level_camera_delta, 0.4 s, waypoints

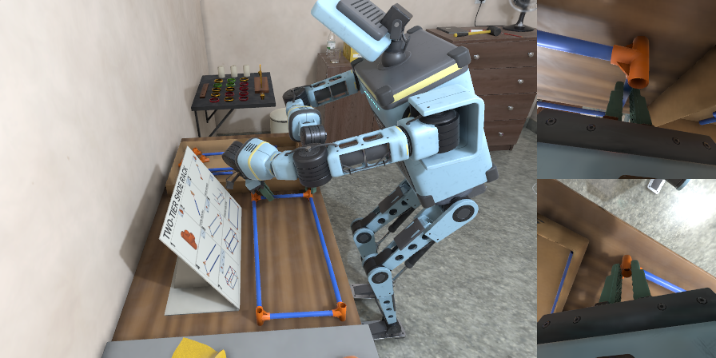R 128 717 1013, 0 100 0, 71 0 -70, 15. L -20 741 1005, 52 85 3, -4 -1 100, 11. Base. Camera 770, -2 55 83, 100 3 0

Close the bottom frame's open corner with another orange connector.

R497502500500501500485 L501501500500501500489 B500500500
